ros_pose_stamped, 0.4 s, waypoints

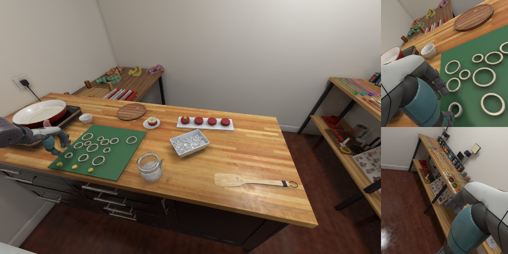R 422 -585 1307, 0 0 -100, 69 -72 0, 119, tips 21 -14 152, 30 130 154, 6 130 155. L 486 726 968, 0 0 -100, -94 -33 1, 36, tips 22 -30 153, 30 -86 154, 6 -87 155. Base. Head 12 41. Camera 150 17 1523, 74 15 -66, 20 -98 0
right_pose: {position: {x: 0.4217, y: -0.5847, z: 1.3074}, orientation: {x: -0.928, y: -0.372, z: 0.000, w: 0.000}}
right_gripper: {position: 0.1190}
right_thumb: {thumb_x: 0.0213, thumb_y: -0.0136, thumb_z: 0.1519}
right_index: {index_x: 0.0299, index_y: 0.1296, index_z: 0.1536}
right_middle: {middle_x: 0.0058, middle_y: 0.1303, middle_z: 0.1545}
left_pose: {position: {x: 0.4863, y: 0.7262, z: 0.9679}, orientation: {x: 0.816, y: -0.578, z: -0.001, w: 0.002}}
left_gripper: {position: 0.0360}
left_thumb: {thumb_x: 0.0216, thumb_y: -0.0300, thumb_z: 0.1530}
left_index: {index_x: 0.0298, index_y: -0.0862, index_z: 0.1543}
left_middle: {middle_x: 0.0058, middle_y: -0.0865, middle_z: 0.1547}
base: {forward: 0.0000, left: 0.0000, turn_left: 0.000}
head: {pan: 0.202, tilt: 0.720}

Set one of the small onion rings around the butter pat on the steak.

right_pose: {position: {x: 0.4220, y: -0.5848, z: 1.3072}, orientation: {x: -0.928, y: -0.372, z: 0.000, w: 0.000}}
right_thumb: {thumb_x: 0.0212, thumb_y: -0.0135, thumb_z: 0.1519}
left_pose: {position: {x: 0.4852, y: 0.7269, z: 0.9302}, orientation: {x: 0.816, y: -0.578, z: -0.002, w: 0.003}}
left_gripper: {position: 0.0353}
left_thumb: {thumb_x: 0.0215, thumb_y: -0.0293, thumb_z: 0.1530}
left_index: {index_x: 0.0297, index_y: -0.0863, index_z: 0.1543}
left_middle: {middle_x: 0.0058, middle_y: -0.0869, middle_z: 0.1541}
base: {forward: 0.0000, left: 0.0002, turn_left: 0.000}
